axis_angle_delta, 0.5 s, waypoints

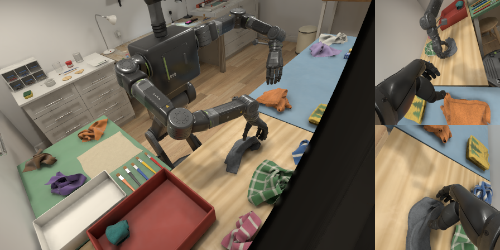R 412 99 847, -10 -31 -95, 30 90 -32, 69, tips 15 5 124, 21 89 125, 4 89 125, -13 90 122, -27 90 109. L 331 374 1002, 4 -7 -100, -47 88 -8, 44, tips 15 -17 124, 21 -76 126, 4 -77 125, -13 -77 122, -28 -79 109. Base. Camera 843 -561 1619, -63 44 -64, 68 72 -17

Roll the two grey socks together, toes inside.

right position: -0.3 -0.8 -0.4; rotation: 0.94 -0.33 0.02 3.9; gripper: 8.4; thumb: 0.0 -1.0 0.0; index: 0.0 1.0 0.0; middle: 0.0 1.0 0.0; ring: 0.0 1.0 -0.1; little: -0.1 0.9 -0.3
left position: 0.0 0.0 0.0; gripper: 4.4; thumb: 0.0 0.0 0.0; index: 0.0 0.0 0.0; ring: 0.0 0.0 0.0; little: 0.0 0.0 0.0
base: 0.0 0.0 0.0
